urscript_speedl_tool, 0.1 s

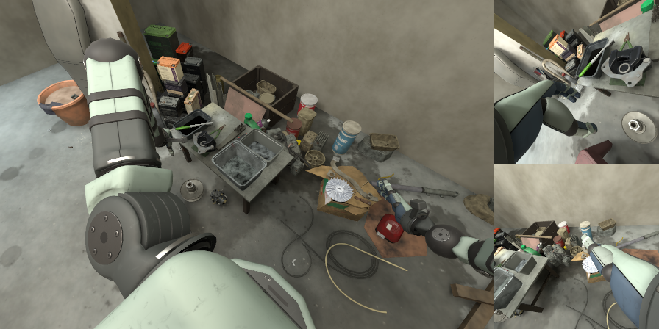R 358 588 276, -76 49 43, 61 30 73, 24, tips 47 87 63, 22 118 85, 4 129 85, -15 122 82. L -306 677 540, 0 100 1, 29 1 -96, 56, tips 13 -5 105, 20 -73 106, 5 -73 105, -9 -34 55. Head 43 56. Camera 1077, 0 83 56, 100 0 0

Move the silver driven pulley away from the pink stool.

speedl(in_tool([-0.073, 0.026, 0.042, 0.00, 0.00, 0.00]), a=5) # right
rq_move(178) # right
set_thumb([0.000, 0.000, 0.000]) # right
set_index([0.000, 0.000, 0.000]) # right
set_middle([0.000, 0.000, 0.000]) # right
set_ring([0.000, 0.000, 0.000]) # right
speedl(in_tool([-0.001, 0.001, 0.081, 0.00, 0.00, 0.00]), a=5) # left
rq_move(79) # left
set_thumb([0.000, 0.000, 0.000]) # left
set_index([0.000, 0.000, 0.000]) # left
set_middle([0.000, 0.000, 0.000]) # left
set_ring([0.000, 0.000, 0.000]) # left
set_head([0.00, 0.00])
